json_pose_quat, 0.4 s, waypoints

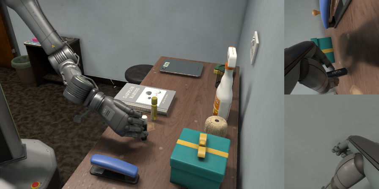R 702 -277 309, 88 45 -14, 46 -89 3, 114, tips 18 -13 147, 25 124 148, 5 125 149, -15 125 145, -33 123 122. L 643 593 50, 0 82 -57, -100 0 0, 7, tips 18 -38 148, 18 -73 149, 7 -54 75, -12 -51 66, -26 -49 60. Camera 1205 331 574, -77 36 -53, 43 90 0
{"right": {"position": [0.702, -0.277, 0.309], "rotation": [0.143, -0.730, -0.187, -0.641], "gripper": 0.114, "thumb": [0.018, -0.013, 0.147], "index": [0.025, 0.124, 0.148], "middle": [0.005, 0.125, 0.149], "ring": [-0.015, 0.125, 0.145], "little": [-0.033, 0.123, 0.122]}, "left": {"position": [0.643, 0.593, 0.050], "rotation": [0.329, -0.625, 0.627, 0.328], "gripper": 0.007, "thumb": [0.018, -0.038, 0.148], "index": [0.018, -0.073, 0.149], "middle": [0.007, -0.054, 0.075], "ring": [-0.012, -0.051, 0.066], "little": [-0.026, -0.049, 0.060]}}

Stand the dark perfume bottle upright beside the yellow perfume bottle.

{"right": {"position": [0.703, -0.277, 0.309]}, "left": {"position": [0.643, 0.589, 0.052], "rotation": [0.328, -0.626, 0.627, 0.328], "gripper": 0.020, "thumb": [0.018, -0.028, 0.148], "index": [0.018, -0.083, 0.149], "middle": [0.007, -0.052, 0.078], "ring": [-0.012, -0.050, 0.070], "little": [-0.026, -0.048, 0.063]}}
